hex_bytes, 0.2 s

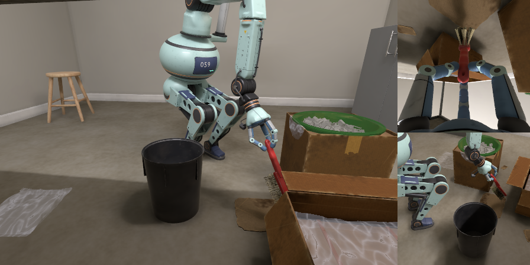R 259 326 746, 33 80 -50, 94 -29 15, 18, tips 0 -19 145, 15 9 144, -13 8 144. Camera 618, 0 34 94, 100 1 0

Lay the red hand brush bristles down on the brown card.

8647C396B77171E7FBF9B800800800800800800800800800
